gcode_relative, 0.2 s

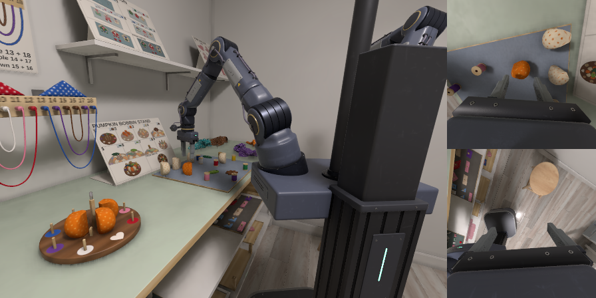R 408 -368 372, 0 0 -100, 0 -100 0, 110. L 425 482 109, 0 0 -100, 74 68 0, 53. Base. Camera -573 421 378, 97 -12 -23, -11 -99 3

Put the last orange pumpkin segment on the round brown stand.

T1 G91 G1 X-0.1 Y-0.3 Z-0.1
T2 G91 G1 X-0.7 Y0.0 Z-15.5 A-0.5 B0.0 C0.5 S66.8
